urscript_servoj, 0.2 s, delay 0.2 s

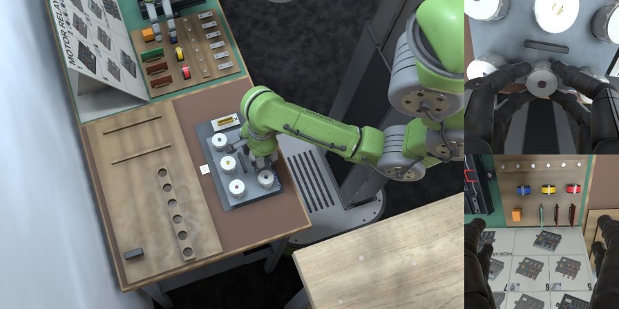R joints 22 -32 87 61 113 156 2, 415 -330 208, 0 0 -100, 0 100 0, 126, tips 18 -74 147, 18 74 147, -18 74 147, -18 -74 147. L joints -34 -36 39 103 130 135 -98, 285 56 65, -1 0 -100, 14 -99 0, 21, tips 21 18 145, 18 -19 146, -18 -14 145, -18 17 145. Torso joints 783. Base. Camera 513 488 1261, -13 -35 -93, -94 33 1
servoj([0.3760, -0.5662, 1.5200, 1.0693, 1.9778, 2.7144, 0.0324]) # right
rq_move(0) # right
set_thumb([0.018, -0.074, 0.147]) # right
set_index([0.018, 0.074, 0.147]) # right
set_middle([-0.018, 0.074, 0.147]) # right
set_ring([-0.018, -0.074, 0.147]) # right
servoj([-0.5988, -0.6306, 0.6849, 1.7954, 2.2735, 2.3507, -1.7092]) # left
rq_move(213) # left
set_thumb([0.021, 0.018, 0.145]) # left
set_index([0.018, -0.019, 0.146]) # left
set_middle([-0.018, -0.014, 0.145]) # left
set_ring([-0.018, 0.017, 0.145]) # left
set_torso([0.783])
set_base([0.000, 0.000, 0.0000])

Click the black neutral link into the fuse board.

servoj([-0.5982, -0.6298, 0.6866, 1.7922, 2.2716, 2.3518, -1.7180]) # left
rq_move(187) # left
set_thumb([0.018, 0.025, 0.147]) # left
set_index([0.018, -0.025, 0.146]) # left
set_middle([-0.018, -0.025, 0.146]) # left
set_ring([-0.018, 0.024, 0.147]) # left
